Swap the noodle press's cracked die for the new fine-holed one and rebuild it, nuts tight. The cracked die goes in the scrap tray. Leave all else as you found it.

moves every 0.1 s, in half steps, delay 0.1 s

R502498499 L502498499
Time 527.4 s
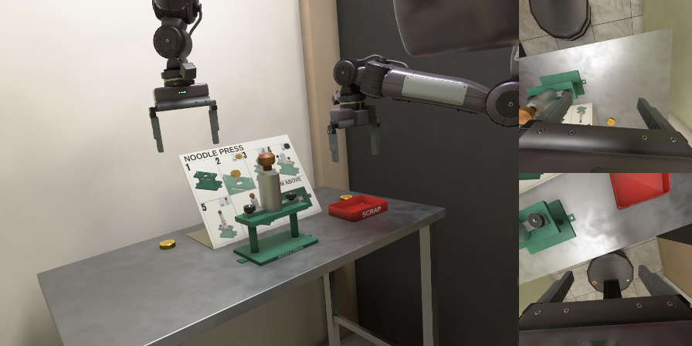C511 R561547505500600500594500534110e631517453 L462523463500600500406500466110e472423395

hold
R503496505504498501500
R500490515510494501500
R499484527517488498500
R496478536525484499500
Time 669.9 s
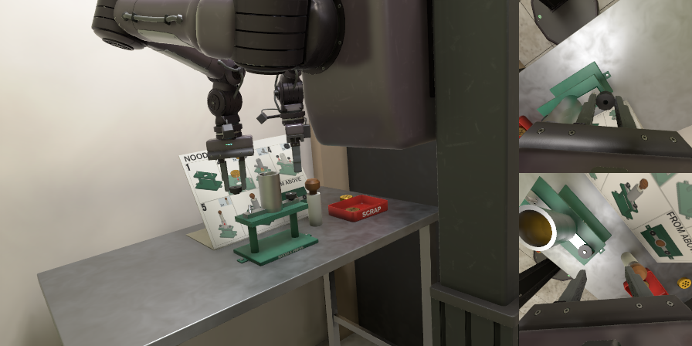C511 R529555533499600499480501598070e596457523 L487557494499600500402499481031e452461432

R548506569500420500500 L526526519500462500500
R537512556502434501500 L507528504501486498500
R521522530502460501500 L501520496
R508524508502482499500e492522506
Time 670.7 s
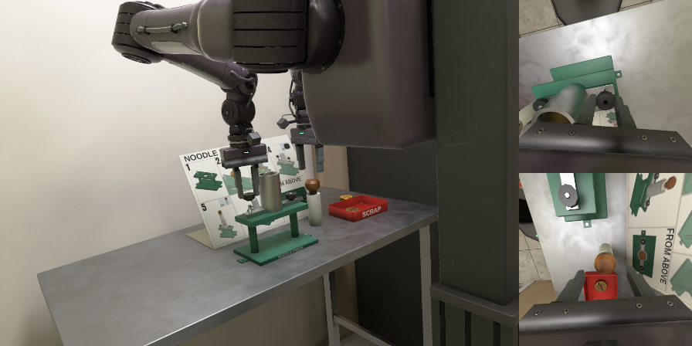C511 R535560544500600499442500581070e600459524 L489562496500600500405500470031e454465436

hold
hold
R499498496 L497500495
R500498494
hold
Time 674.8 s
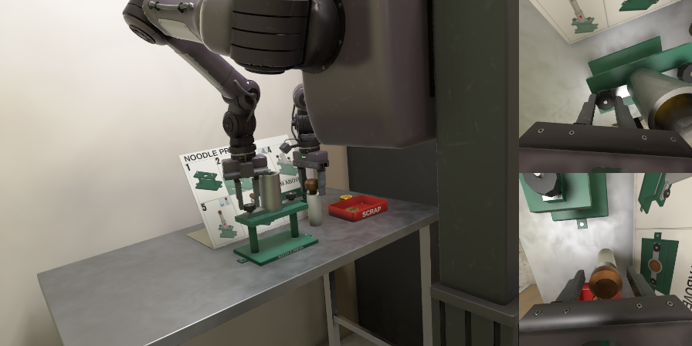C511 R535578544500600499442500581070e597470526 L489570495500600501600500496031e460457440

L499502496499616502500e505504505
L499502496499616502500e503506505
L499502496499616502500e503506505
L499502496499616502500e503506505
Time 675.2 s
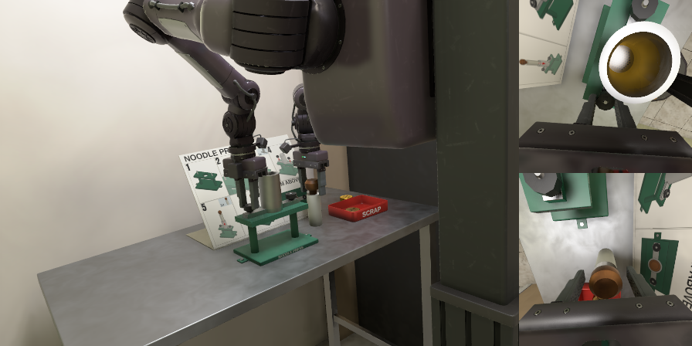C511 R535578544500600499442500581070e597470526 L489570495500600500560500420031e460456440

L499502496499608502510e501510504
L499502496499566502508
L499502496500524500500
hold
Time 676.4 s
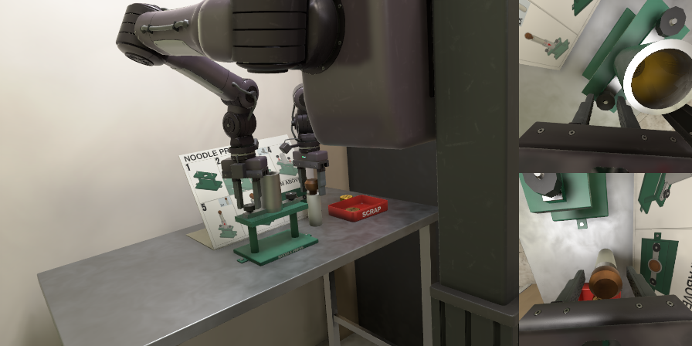C511 R535578544500600499442500581070e597470526 L488570495500600500600500493039e455468438

L501498496502384501500
L499498498500386500500e496522499
L499498498500384500500e501504502
L501498498502384501500e501500502
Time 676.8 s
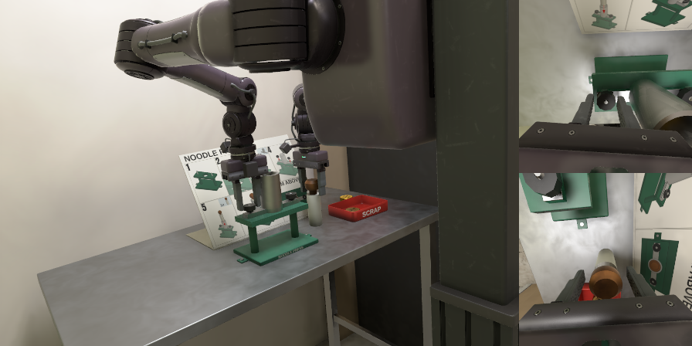C511 R535578544500600499442500581070e597470526 L488570495500600500576500565039e453472437

L503498497502386501500e501502502
L501500496501386498500e503506503
L501500498501384498500e503502503
L499498498500384500500e507494506
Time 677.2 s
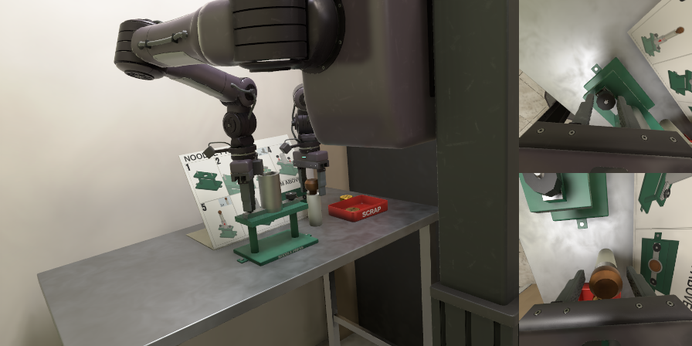C511 R535578544500600499442500581070e597470526 L488570495500600500486500599039e453473437

L501498498500384500500e505502505
L501498496500384500500e505502505
L499498496500384500500e501506502
L501498498502386501500e501504502
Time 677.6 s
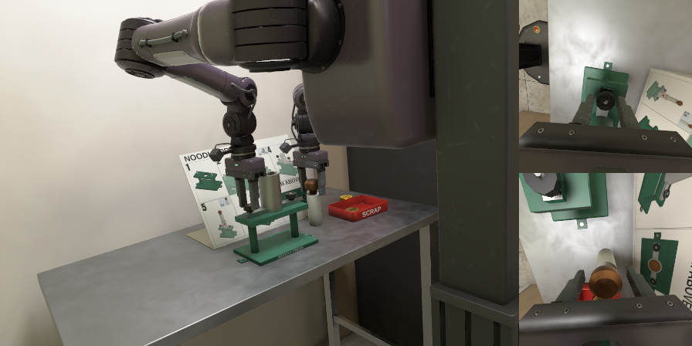C511 R535578544500600499442500581070e597470526 L489570495500600500420500560039e453472437

L501500498502386501500e501502502
L501500496500384500500e501502502
L501500496501392498476e500508500
L499498498500434500500
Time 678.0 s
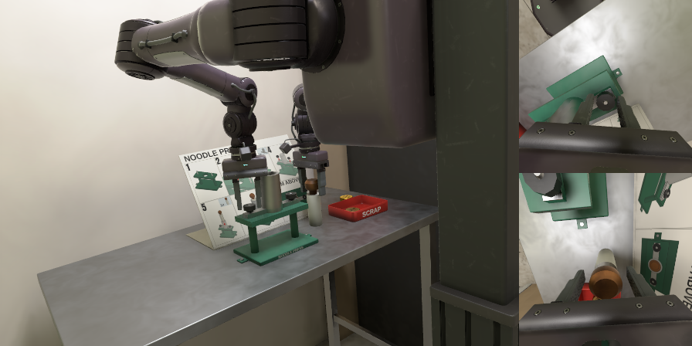C511 R535578544500600499442500581070e597470526 L489570495500600500402500479039e453473437

L499498498500478500500
hold
hold
hold
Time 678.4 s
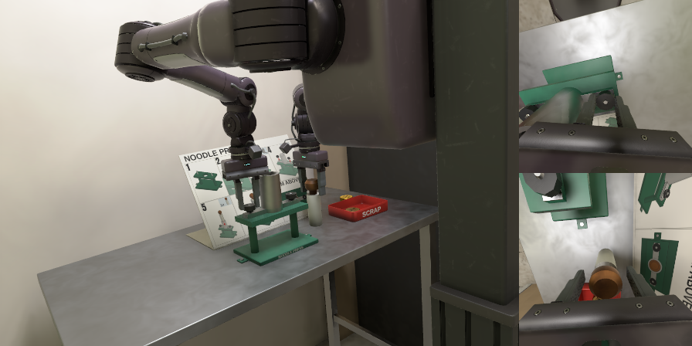C511 R535578544500600499442500581070e597470526 L489570496500600500405500469030e453473437

hold
hold
R499500496500500500460 L501498496500550500500
L501498496500598500500
R501498498 L501498496500614500500e512472509
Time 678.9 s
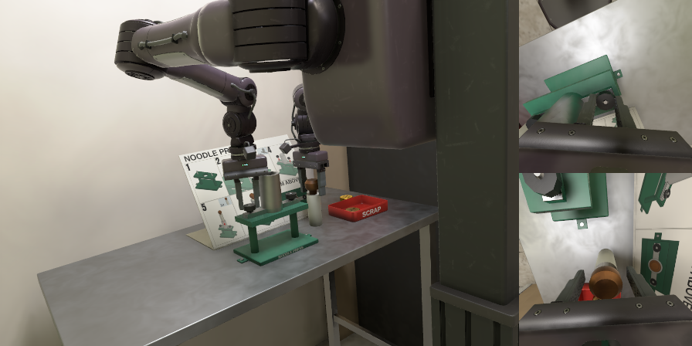C511 R535578544500600499442500581070e597470526 L489570496500600500400500506030e453471437

L501498496500614500500
L499498496500616500500e516470510
L499498496500616500500
L499498496499616502500
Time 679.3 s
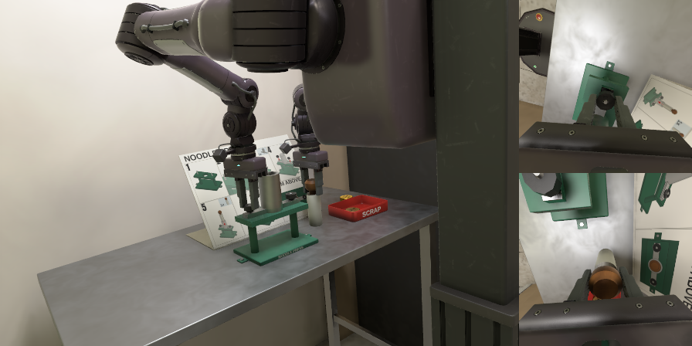C511 R535578544500600499442500581046e597470526 L489570495500600500442500582030e456464438

L499498496499614502500e522468512
L499498496500616500500
R501492496 L499498496499616502500
R501470498 L499498496499616502500e514486508
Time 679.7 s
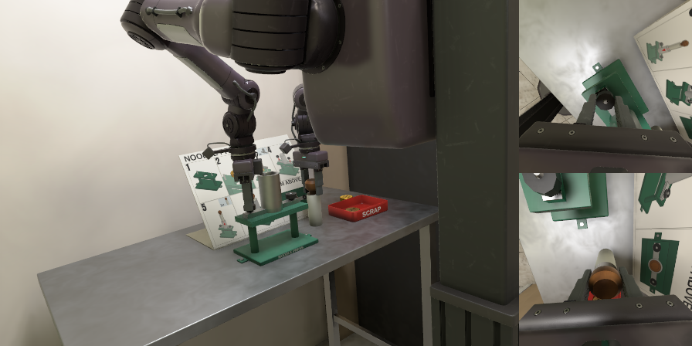C511 R536578544500600499442501581045e597470526 L489570495500600500527500596030e460457440

R499444498 L499498498500614500500e505502505
R500416494 L499498498500616500500e503506505
R505402491 L499498498499616502500e507502506
R513398489 L501498498499616502500e505504505
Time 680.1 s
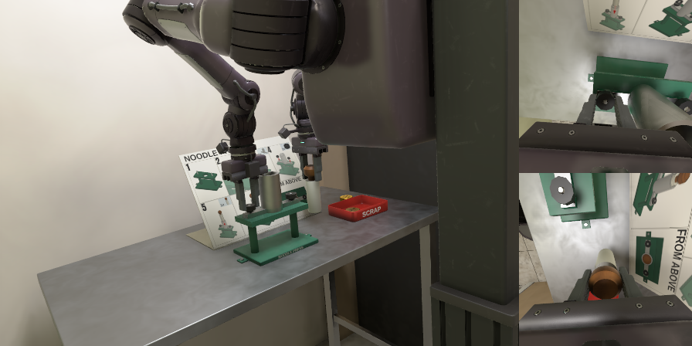C511 R536561543500600500442500581045e602462524 L489570495500600501592500540030e460457440

R519402482 L501498498499614502500e503506505
R527406476 L501498498499616502500e505500505
R535410470e538456481 L501498496499616502500e505500505
R537418469e537454477 L501498496499616502500e503504505
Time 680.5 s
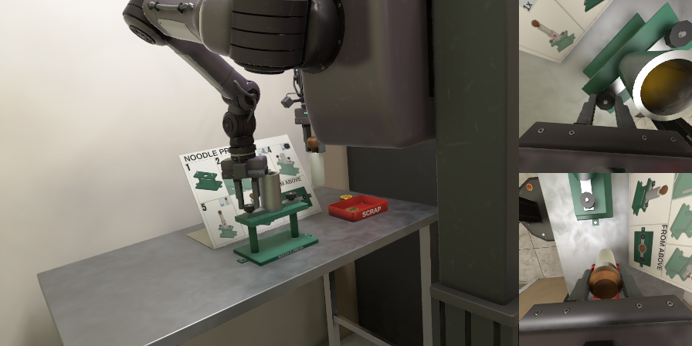C511 R542541539499600500442500581045e612452521 L489570495500600500589500454030e460457440

R534430472e530456475 L501498496499616502500e505502505
R525448478e518462478 L501498498500616500500e505500503
R517464484e510476486 L501498498500608500510e501506502
R509482490 L501498496500566500509
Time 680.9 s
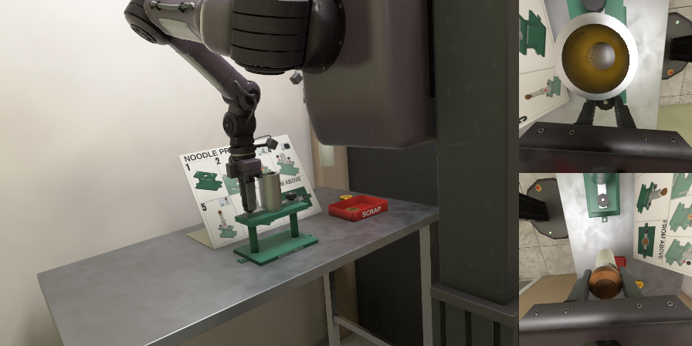C511 R548529535500600499442500581045e618444516 L488570495500600500522500402030e461457440

L501498496500522500500
hold
L499498498500492500500
L499500498500450500500
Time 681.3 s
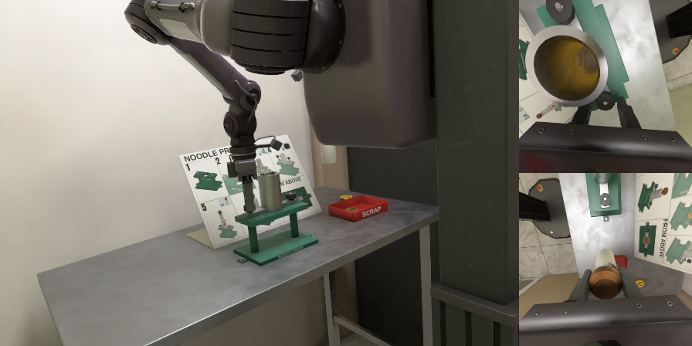C511 R548528534500600499442500581045e619444516 L489570495499600500515500401039e461457440

L499500496502406501500
L497500495502388501500
L499498496501384498500
L501498498501384498500
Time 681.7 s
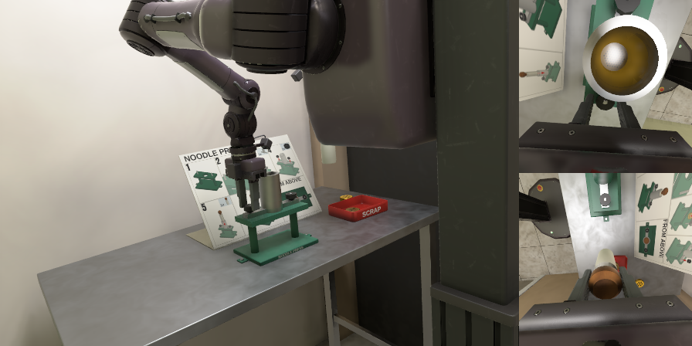C511 R548528534500600499442500581045e619444516 L489570495500600500581500441039e456464438

L501500498500384500500
L499500496500384500500
L499498496502384501500
L499498498502386501500e498520499
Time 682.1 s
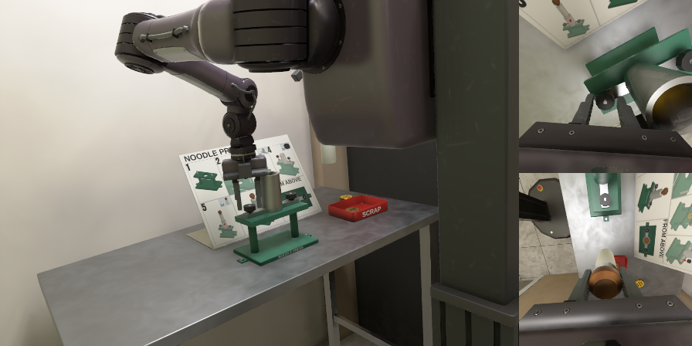C511 R548529534500600499442500581045e619444516 L489570495500600500596500526039e453472437

R499496496 L501500498500386500500e505504505
L501498496500386500500
L501498496500384500500e501504502
L499500496500384500500e505494505
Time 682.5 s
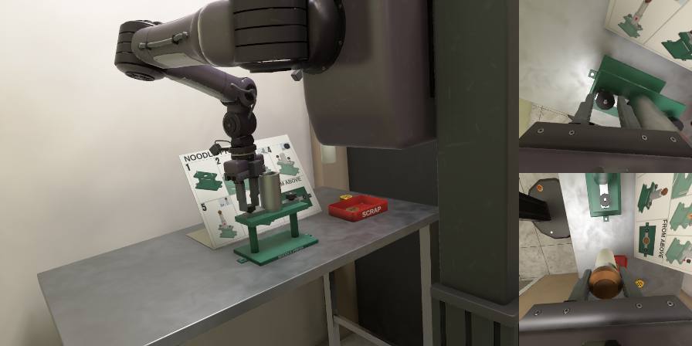C511 R548528534500600499442500581045e619444516 L489570495500600500540500592039e453473437

L499498498500386500500e501498502
L501498498502384501500e503502503
L501498496502384501500e503504503
L501498496501386498500e503498503
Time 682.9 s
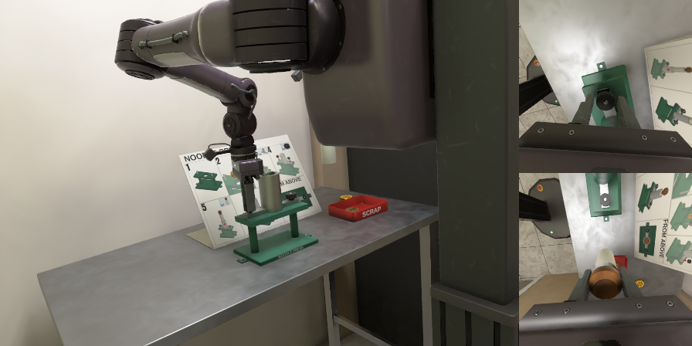C511 R548528534500600499442500581045e619444516 L489570495499600500454499589039e453473437

L499500496501384498500e503502503
L499498498500384500500e505502505
L499498498500386500500e501510502
L501500498502386501500e501502502
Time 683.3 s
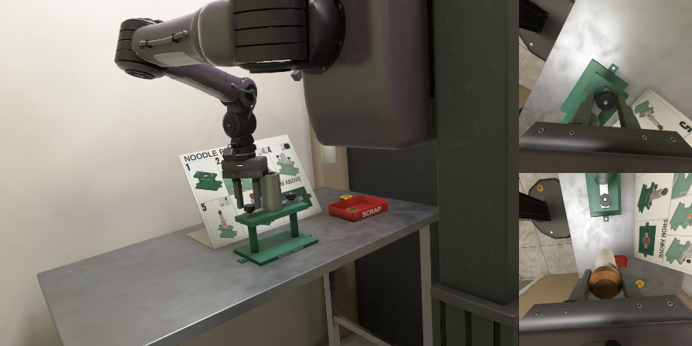C511 R548528534500600499442500581045e619444516 L489570496500600500402500521039e453473437

L501500496502392501476
L501496498500434500500e501506502
L499500496501478498500
hold
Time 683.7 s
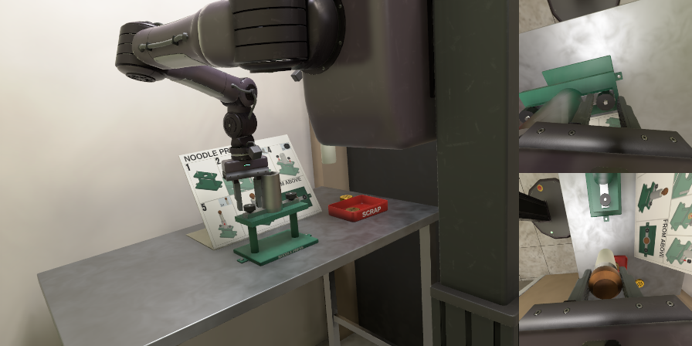C511 R548528534500600499442500581045e619444516 L489570496499600500405500469030e453474437

L499498496500500500500
hold
hold
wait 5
L499498496500550500500
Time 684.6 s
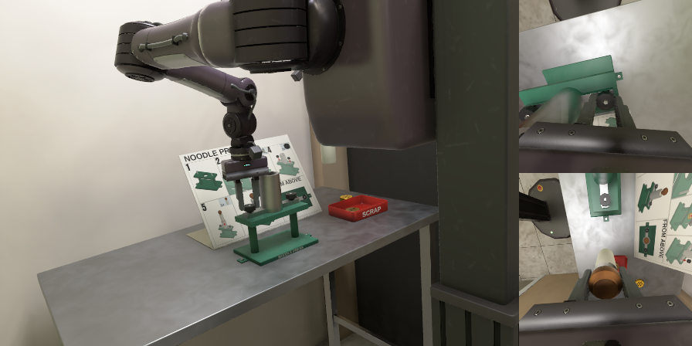C511 R548528534500600499442500581045e619444516 L489570496500600500405500469029e453474436

L499498496500598500500
L499498496500614500500e512470509
L499498496499616502500
L499498496499616502500
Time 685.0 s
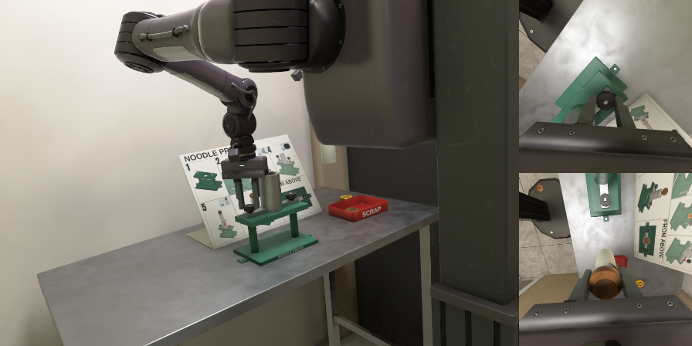C511 R548528534500600499442500581045e619444516 L489570496500600501412500548029e454468438

L499498496499616502500e518468511
L499498496499616502500
L499498496499616502500
L499498496499614502500e525468513
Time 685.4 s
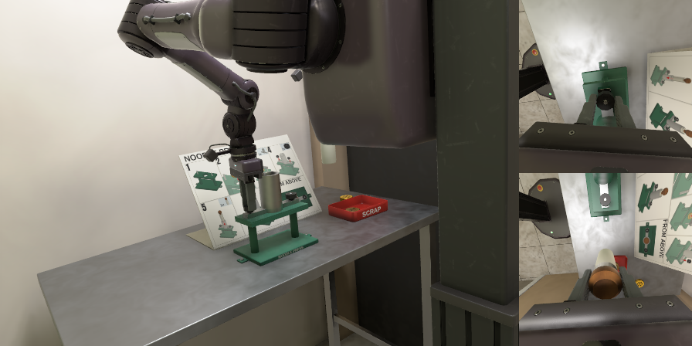C511 R548528534500600499442500581045e619444516 L489570495500600501483500599029e457461439

L499498496499614502500e522476512
L499498496499616502500
L499498496499616502500e507498506
L499498496499616502500e498510501
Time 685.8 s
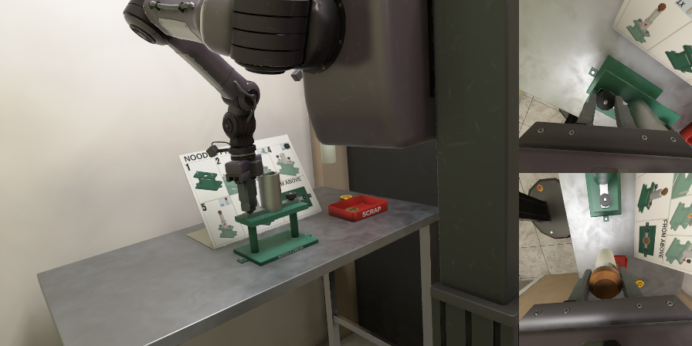C511 R548528534500600499442500581045e619444516 L489570495500600500566500575029e460457440

L499498496499616502500e499506502
L499498496499614502500e507500506
L499498496499614502500e505502505
L499498496499616502500e503504505
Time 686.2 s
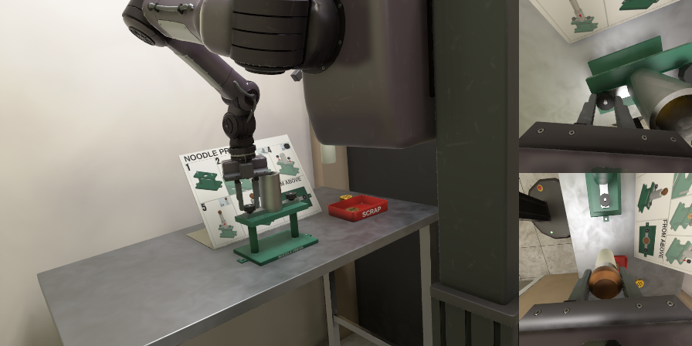C511 R548528534500600499442500581045e619444516 L489570495500600500600500497029e460457440

L499498496499616502500e507498506
L499498496499616502500e509498506
L499498496499616502500e509498506
L499498496499616502500e503502503
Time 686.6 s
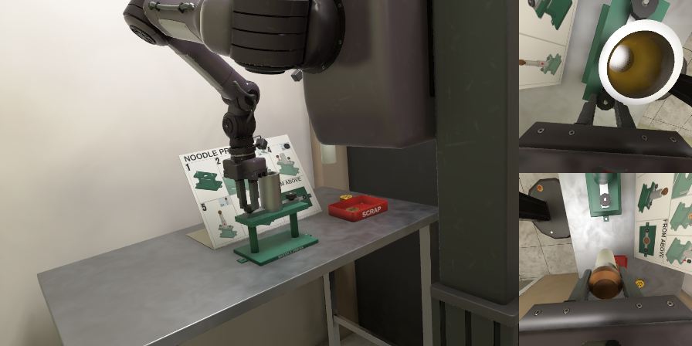C511 R548528534500600499442500581045e619444516 L489570495500600500560500420029e461457440

L499498496501608502510e499508502
L499498496502566501500
L499498496500522500500
hold
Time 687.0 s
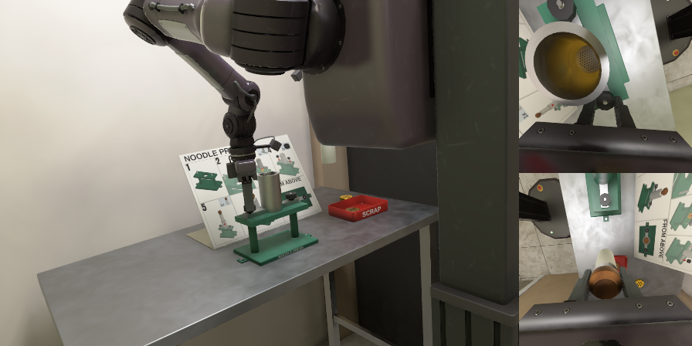C511 R548528534500600499442500581045e619444516 L488570495500600500512500401035e460457440

hold
L501498498
L501498498500492500500
L501498498500450500500
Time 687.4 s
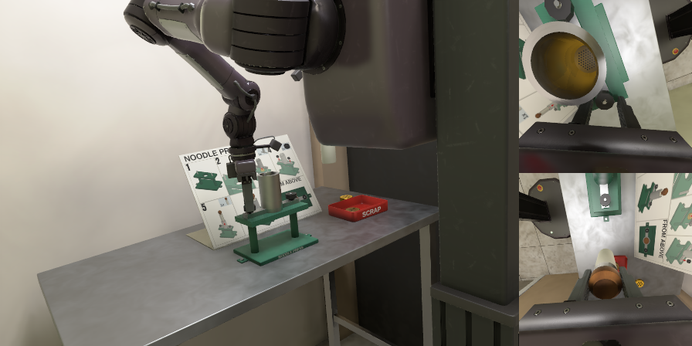C511 R548528534500600499442500581045e619444516 L488570495500600500515500401039e460457440

L501500498502406501500
L499500496502388501500
L499498496500384500500
L499498498500384500500
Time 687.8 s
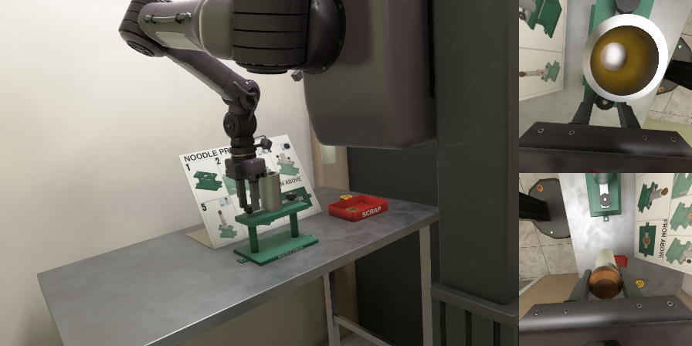C511 R548528534500600499442500581045e619444516 L488570495499600500581500442039e456464439

L501500498502386501500
L501500496502386501500
L499498496502384501500
L499498496500384500500e496526499
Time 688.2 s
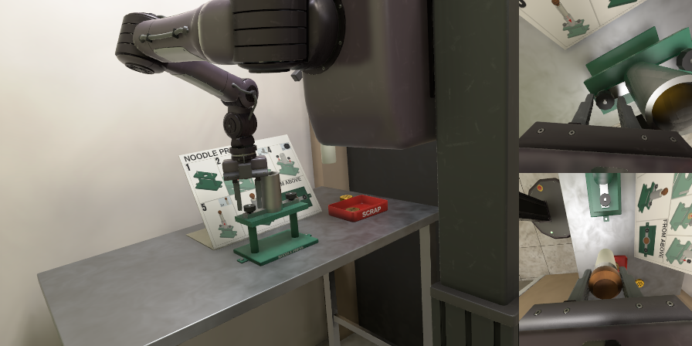C511 R548528534500600499442500581045e619444516 L489570495499600500596501526039e453472437

L499498498501386498500e498508499
L501498498502386501500e501502502
L501498496502384501500e503498503
L501500496500384500500e501504502
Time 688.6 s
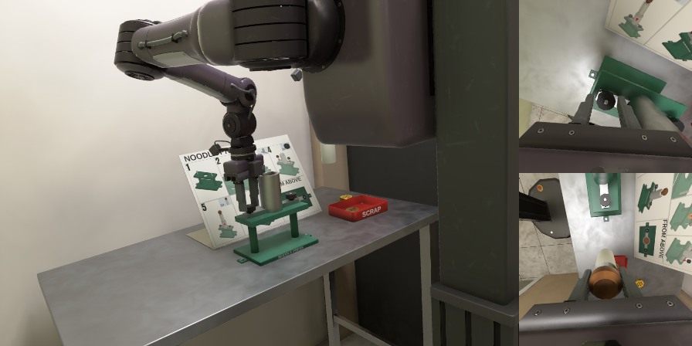C511 R548528534500600499442500581045e619444516 L489570495499600500540500592039e453473437

L499498498500386500500e501502502
L499498498500386500500e501496502
L501500496501384498500e503500503
L501498498502384501500e501500502
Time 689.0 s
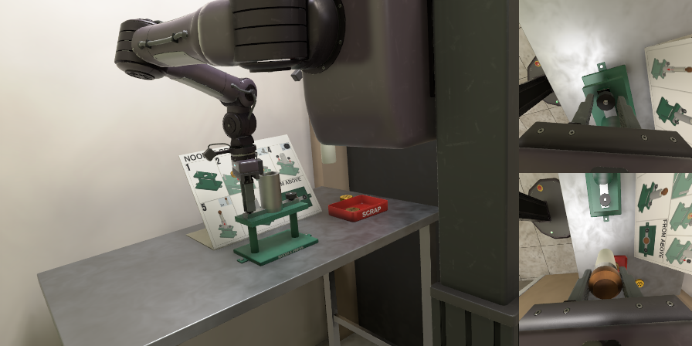C511 R548528534500600499442500581045e619444516 L489570495500600500454500589039e453473437

L499498498502384501500e503506503
L501498496500384500500e501502502
L499500496501384498500e503504503
L499498498502386501500e503496503
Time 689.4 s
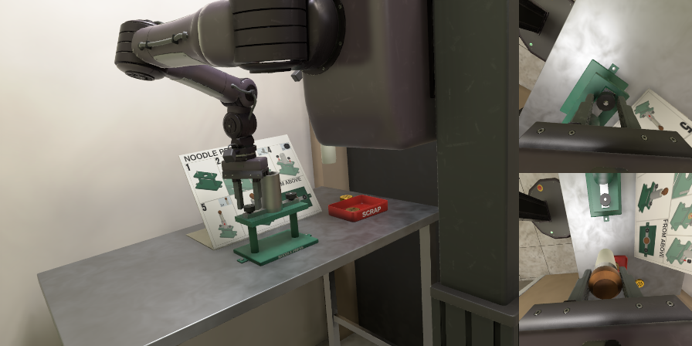C511 R548528534500600499442500581045e619444516 L488570495499600500402499520039e453473437

L499500496500392500475
L501498498501434498500e498510499
L499498496501478498500
hold
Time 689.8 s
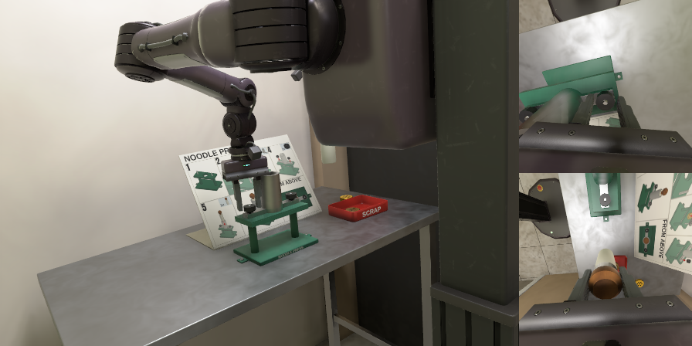C511 R548528534500600499442500581045e619444516 L489570495500600500405500469031e453474436

L499500496
hold
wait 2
L499500496499546502500
L499500496499594502500
